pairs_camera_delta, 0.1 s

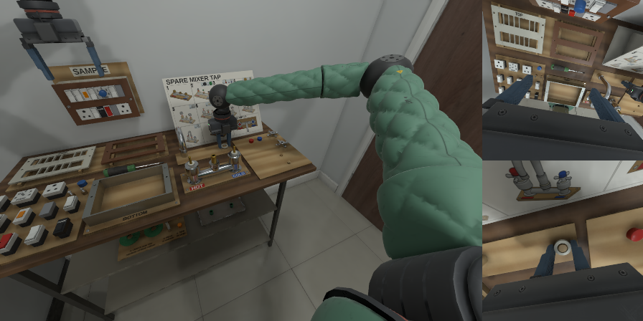R -75 -72 776, 0 78 63, 91 -25 31, 31. L -471 -248 498, 0 78 62, 92 -24 31, 110. Base. Head -23 38. Camera 1294, 0 -78 -62

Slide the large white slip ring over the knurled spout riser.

R: position x=+0 y=-5 z=-4 grip=-4 | L: position x=+0 y=+0 z=+0 rotation rx=+0.1 ry=+0.0 rz=+0.0 | base forward=+0 left=+0 turn_left=+0.0
